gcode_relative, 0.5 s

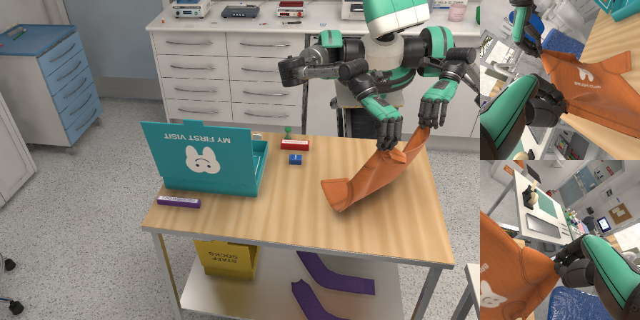R 718 -122 1082, 32 -1 -95, 67 71 22, 0, tips 18 52 119, 22 61 126, 4 54 124, -12 50 122, -27 53 110. L 556 48 1042, 29 -2 -96, -65 74 -20, 0, tips 20 -54 118, 21 -65 127, 5 -51 122, -12 -52 122, -28 -54 109. Base. Camera 1619 -419 1739, -78 -9 -62, -7 100 -6

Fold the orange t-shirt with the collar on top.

T1 G91 G1 X6.4 Y-32.2 Z48.4 A4.1 B-6.2 C-12.3 S0.0
T2 G91 G1 X52.8 Y-3.7 Z46.7 A3.9 B-8.0 C-12.1 S0.0
